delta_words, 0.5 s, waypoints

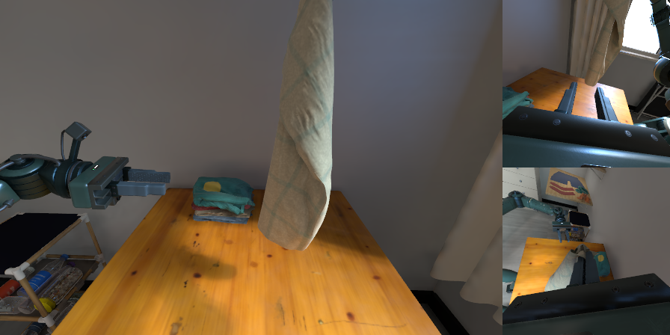R 97 -97 337, -81 50 32, 4 -50 87, 2. L -170 187 346, 98 14 15, 14 3 -99, 34. Base. Head 0 24. Camera 1241, 0 41 91, 100 0 0

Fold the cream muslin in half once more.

R right 0 tipaway 0 open 1 L right 0 tipaway 0 B500500500 E500468
